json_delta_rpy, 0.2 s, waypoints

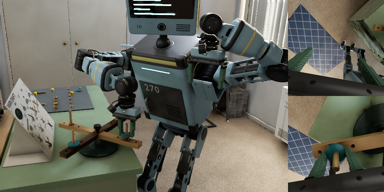R 432 64 116, 0 0 -100, 21 -98 0, 43. L 320 351 368, 0 -1 -100, 0 -100 1, 110. Base. Camera 1241 805 643, -74 -59 -31, -63 78 1

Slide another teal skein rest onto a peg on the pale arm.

{"right": {"position": {"x": 0.0, "y": -0.1, "z": -7.7}, "rotation": {"roll": 0.0, "pitch": -0.1, "yaw": 0.0}, "grip": 0.31}, "left": {"position": {"x": -0.2, "y": 0.1, "z": 0.2}}}
